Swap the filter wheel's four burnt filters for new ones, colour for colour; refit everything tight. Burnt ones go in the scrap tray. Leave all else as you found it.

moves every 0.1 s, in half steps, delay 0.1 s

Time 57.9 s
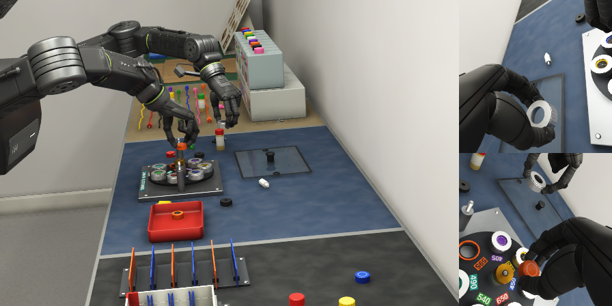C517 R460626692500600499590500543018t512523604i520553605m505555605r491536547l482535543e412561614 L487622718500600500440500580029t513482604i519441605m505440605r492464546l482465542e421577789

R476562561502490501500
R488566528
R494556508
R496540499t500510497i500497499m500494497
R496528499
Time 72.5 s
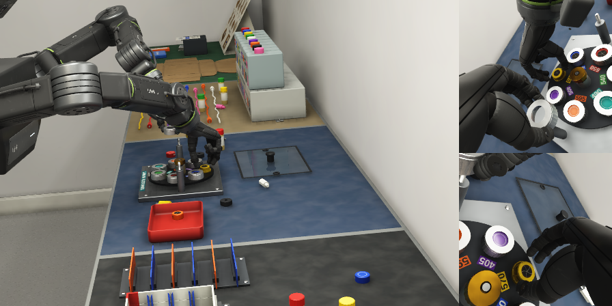C517 R474640692499600500575500566031t512517604i520561606m506561605r491534556l482533550e418574616 L454622712500600500410500543029t512482604i520440605m505441605r492464547l481465542e413567795

Lt503481495
R497500498
hold
hold
hold
hold
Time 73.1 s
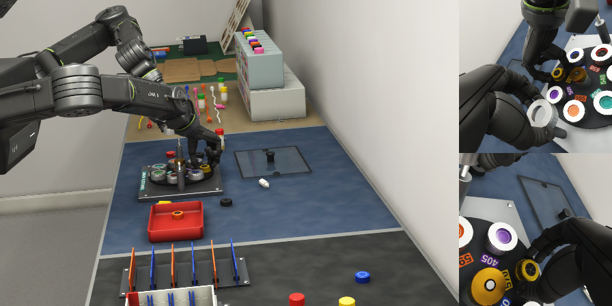C517 R474642692500600500575500566031t512517604i520561606m506561605r491534556l482533550e418575616 L454622712500600500410500543029t513482604i520440605m505441605r492464547l481465542e414567795

R497498501t500505500i500493500m500495500
hold
Rt500505500i500494499m500495500
Rt500502500m500496500
Rt500504499i499497499m500498499l500500499
Rt501509498i499495499m499497498r500500498l500500498
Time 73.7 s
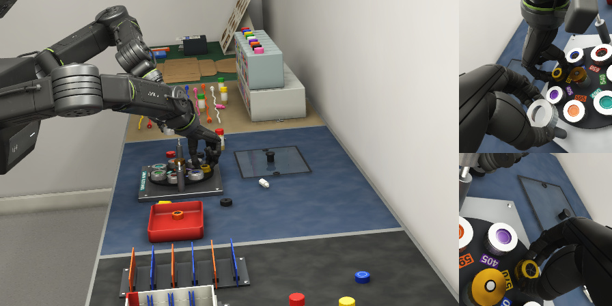C517 R474641692500600500575500566021t512521605i520554605m506555606r491534556l482533550e418575616 L454622712500600500410500543029t513482604i520440605m505441605r492464547l481465542e414567795

Rt501513496i499493498m499495497
Rr500500497l501500498
R498498499t501513497i499493498m500494498l501500498
R498494499r500500498
R498484499t501513497r500500498l500500498 Lt501481495
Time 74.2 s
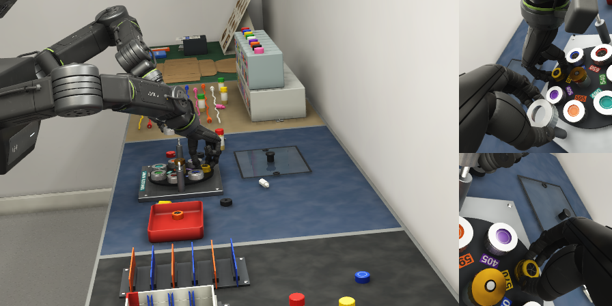C517 R474641692500600500575500566018t512523604i520553605m505555605r492534552l483533547e418575616 L454622712500600500410500543029t513482604i520440605m505441605r492464547l481465542e414567795

R498468499i499493498m500494498r500500498l500500498e494480501
R495450489r500500498
R491434470t501514496i498492498r500500498l500501498
R485436439r500501498
R478456403500498500500
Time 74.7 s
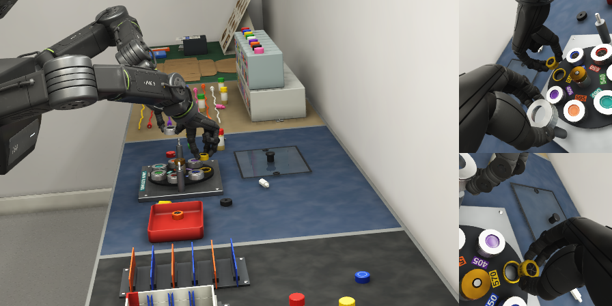C517 R474632689500600500575500566018t512523604i520553605m505555605r492534549l482534544e416570614 L454622712500600500410500543029t513482604i520440605m505441605r492464547l481465542e413567795

R475478377e443504401
R474492364500496500500e436512399
R472498363r500501499l500501499e431518405
R471500364e426528409
R469500363499498502500e423534417
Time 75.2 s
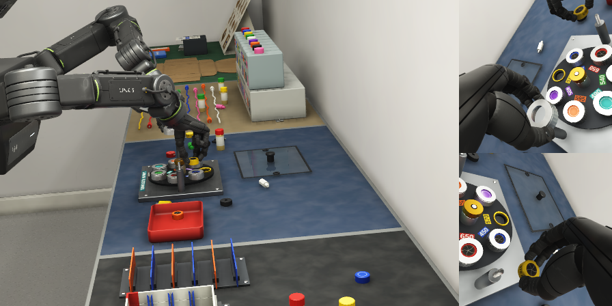C517 R468628661500600501574499568018t512523604i520553605m505555605r492535548l482535543e403570593 L454622712500600500410500543029t513482604i520440605m505441605r492464547l481465542e414567795

R470500362499496502500e419534424
R470500362e421534435
R472500363499496502500e423530446
R473510366e429534455
R474522371e434534462
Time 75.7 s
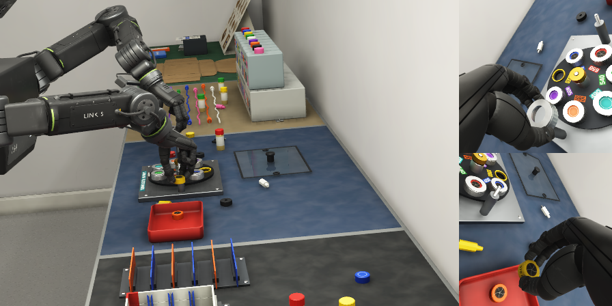C517 R462628630500600501572499570018t512523604i520553605m505555605r492535548l482535543e385577576 L454622712500600500410500543029t513482604i520440605m505441605r492464547l481465542e414567795

R478544393499498502500e449534473
R483564428e470528484
R490572464
R495562487
R498546499498500499500
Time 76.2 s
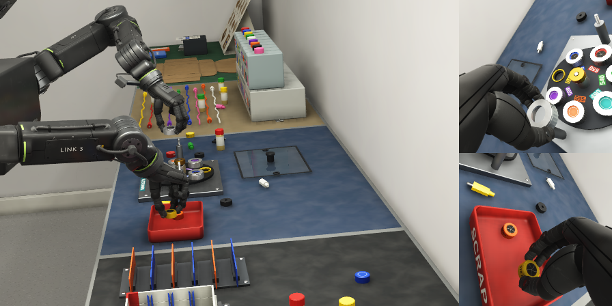C517 R459640612499600501571500570018t512523604i520553605m505555605r492535548l482535543e374585570 L454622712500600500410500543029t513482604i520440605m505441605r492464547l481465542e414567795

R499534502
R499522502
hold
hold
hold
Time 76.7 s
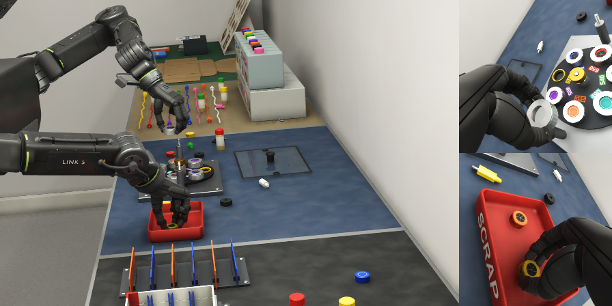C517 R459646612500600500571500570018t512523604i520553605m505555605r492535548l482535543e375587570 L454622712500600500410500543029t513482604i520440605m505441605r492464547l481465542e414567795

hold
hold
hold
R498498503
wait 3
Rt502510497i499494498m500495498r500501499 L518498498
R497498501500502500500t501504499i500498499m500498499r500501500 L542498492
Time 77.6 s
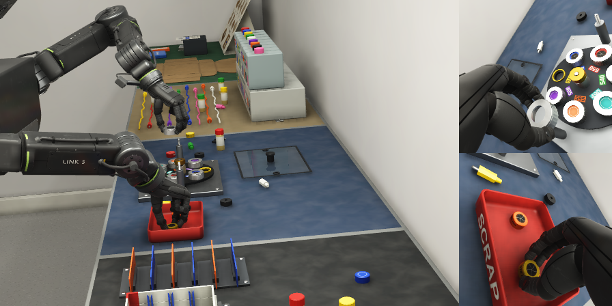C517 R459646612500600500571500570018t512523604i520553605m505555605r492535548l482535543e375587570 L454622712500600500410500543029t513482604i520440605m505441605r492464547l481465542e414567795

R497498501500504500500t500499500i500501500m500501500r500499500 L574500487e526496465
R499496502500504500500t500499500i500501500m500502500r500499500 L597500481
R499478502t500499500i500502500m500502500 L610500480
R499456502t500498500i500502500m500502500 L608498479
R503428509t500496500i500506500m500504500r500500501l500500501 L591498484
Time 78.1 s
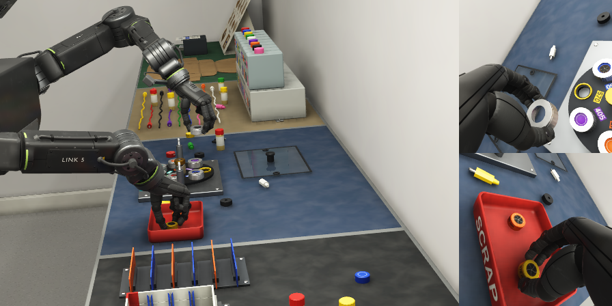C517 R459644612500600500572500569023t512521604i520555605m505557605r492535547l482535543e375587570 L474623708499600500410499543029t513482604i520440605m505441605r492464547l481465542e419567787

R509410526i500506500r500499503l500500502 L566498489
R525416560l500498504e539458521 L537498496
R540434595r500499506l500499503
R552458620t501500500l501499504
R557476630l501499503
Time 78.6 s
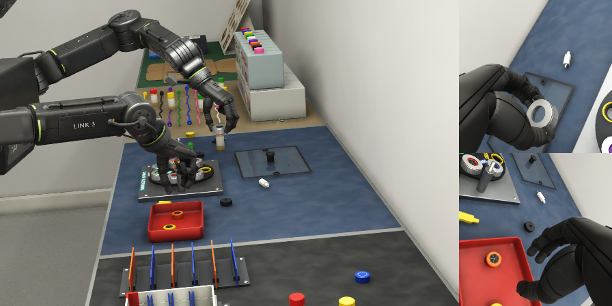C517 R464627624500600500572500569031t512517604i520561605m505561605r492533552l481534547e380580573 L485622706499600500410499543029t513482604i520440605m505441605r492464547l481465542e424569780

R557486633r500500502e596472572
R559488634e594472583
R559488634l500500501e590476592
R557486633e585484599
R553488622e574490598
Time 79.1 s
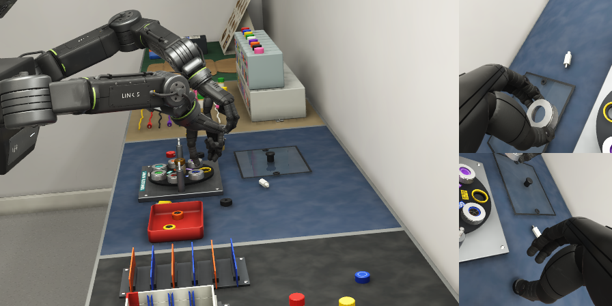C517 R478624653499600500572501569031t513517604i520561605m505561605r492533555l482533550e401573590 L485623706500600500410500543029t513482604i520440605m505441605r492464547l481465542e424569780

R547490609e561496592
R537494585
R526494561 L498498499
R514496533
R504498515
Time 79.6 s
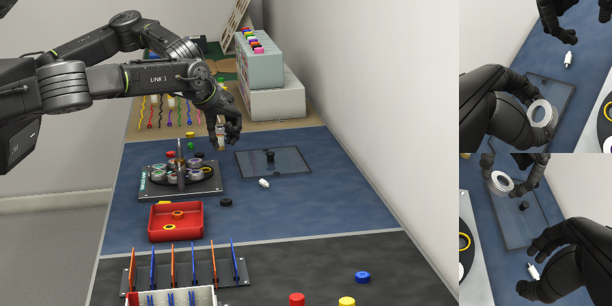C517 R487622674499600500572501569031t513517604i520561605m505561605r492533555l482533550e414571609 L485622706500600500410500543029t513482604i520440605m505441605r492464547l481465542e424569780

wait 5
R497500498
hold
hold
R497498498
hold
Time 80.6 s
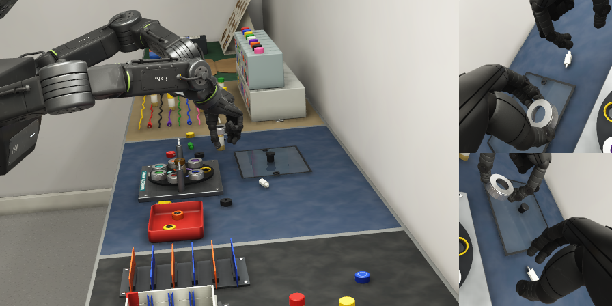C517 R488622675500600500572500569031t513517604i520561605m505561605r492533555l482533550e415571610 L485623706500600500410500543029t513482604i520440605m505441605r492464547l481465542e424569780

R498498499 Lt501482496i499511497
hold
B500501506
B499502517
B499504530
B498506541
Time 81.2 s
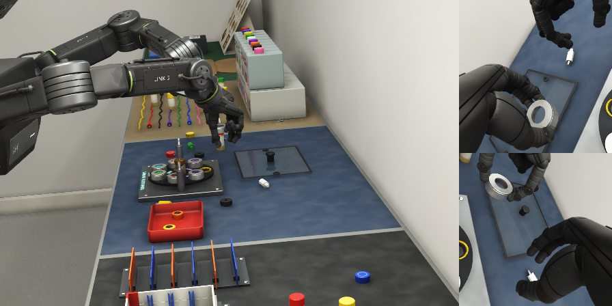C517 R488622678500600500571500571031t513517604i520561605m505561605r492533555l482533550e417572612 L485623709500600500409500541029t512482605i521441605m505441605r492464547l481465542e422569783

Lt503481495 B498507551
B497507560
B497508567
B497509572
B497510575
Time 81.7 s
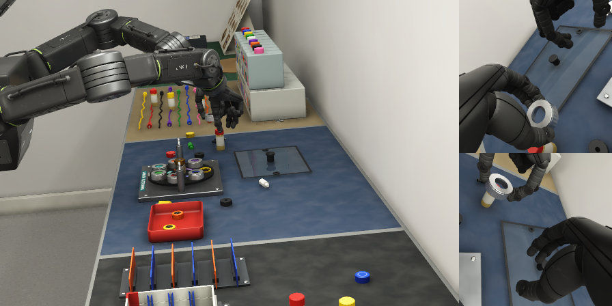C517 R488622714500600500555500583031t513517604i520561605m505561605r492533555l482533550e431571634 L478623743500600500402500522029t512482605i521441605m505441605r492464547l481465542e402569802

B497510576
B497510575
B497509571
B497509566
B497508560
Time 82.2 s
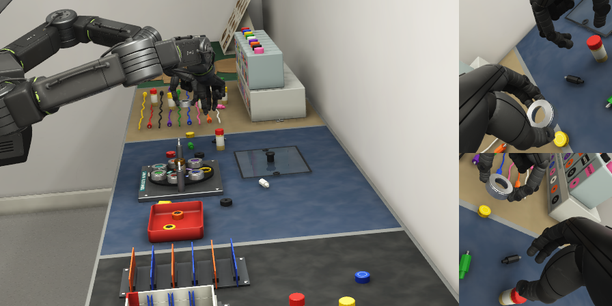C517 R475622761500600500529500596031t513517604i520561605m505561605r492533555l482533550e443571669 L457623787500600500400500493029t512482605i521441605m505441605r492464547l481465542e368569822

B497507551
B498505541
B499504529
B500502517
hold
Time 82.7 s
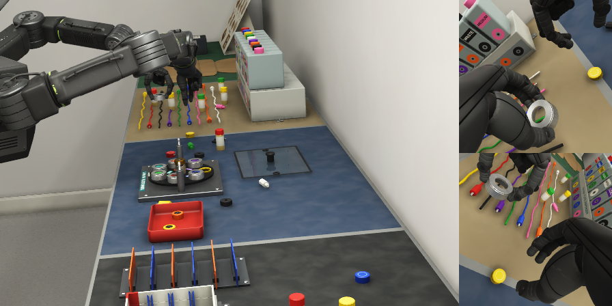C517 R460622788500600500512500599031t513517604i520561605m505561605r492533555l482533550e445571692 L438622811500600500403500475029t512482605i521441605m505441605r492464547l481465542e344569829

hold
hold
hold
hold
hold
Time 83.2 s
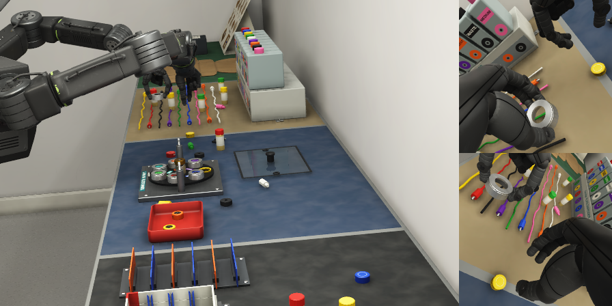C517 R459622790500600500511500599031t513517604i520561605m505561605r492533555l482533550e445571693 L437622811500600500403500475029t513482605i521441605m505441605r492464547l481465542e343569829

hold
R498516499t500499500i500501500m500502500
R500534500
R500558500
R502572501t500499500
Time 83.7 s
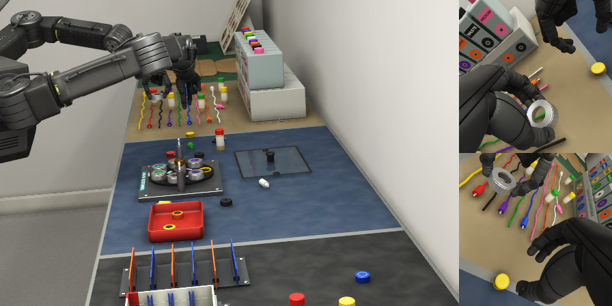C517 R459626790500600500511500599033t513517604i520562605m505562605r492533555l482533550e446573693 L437622812500600500403500474029t513482605i521441605m505441605r492464547l481465542e343569829

R502580501
R503578502e502534516
R502562501e501530513
R500546500e500524510 Lt503481495i498510497m500507498
R501532498
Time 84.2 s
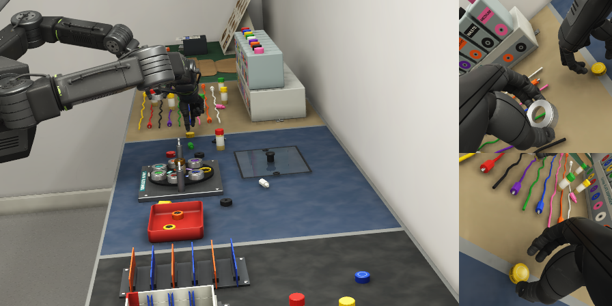C517 R460643791500600500511500599034t513516604i520562605m505563605r492533555l482533550e447581696 L437622812500600500403500474029t513482605i521441605m505441605r492464547l481465542e343569829

R499524497
R498514499
R498506499
hold
hold
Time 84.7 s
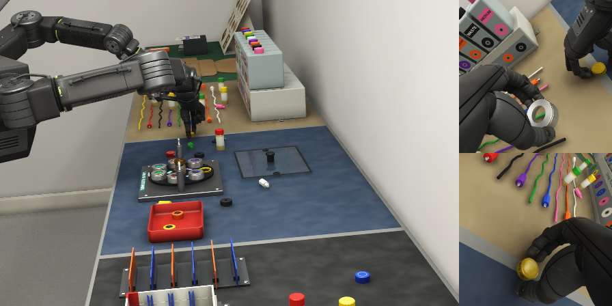C517 R461647791500600500511500599034t513516604i520562605m505563605r492533555l482533550e447583697 L437623812500600500403500474029t513482605i520441605m505441605r492464547l481465542e343569829

Rt500502500i500497500m500498500
Rt500505500i500495500m500492500 Lt502483496
Ri500494500m500496500 Li498510498
Rt500504500i500494500m500496500
Rt500503500i500495500m500496500 Lt501484496
Rt500503500 Lm500506498
Rm500500499
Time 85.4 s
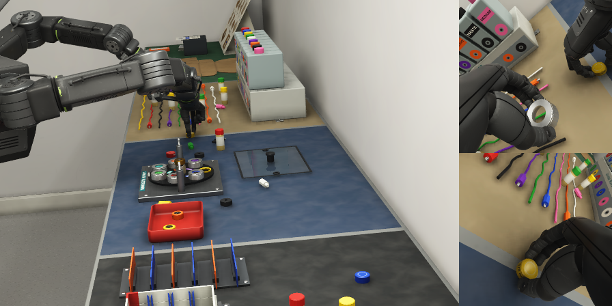C517 R461647791500600500511500599022t513521604i520555606m505556605r492533555l482533550e447583697 L437622812500600500403500474029t514482605i520440605m505441605r492464547l481465542e343569829

Rt501508498i499496498m500499499r500501498l500500498
Rt501512497i499494498m500497499r500500497
Rt501509497i499495498m500497499l501500498
Rt501509498i499493499m500496499r500500498l501500498 L500498500500502500500
R497496498r500500498 L509498511500510500500
